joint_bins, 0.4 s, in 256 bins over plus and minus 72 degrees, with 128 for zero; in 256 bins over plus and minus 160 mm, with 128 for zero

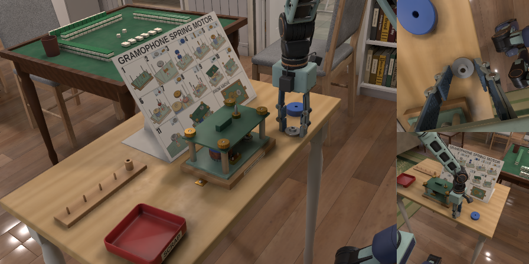R joints 5 31 -37 122 31 36 42, 348 -246 23, -1 -1 -100, -96 28 0, 48. Torso joints 278. Camera 189 698 611, 36 -77 -53, -92 -37 -10

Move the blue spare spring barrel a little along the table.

127 127 127 128 127 129 129 111 128
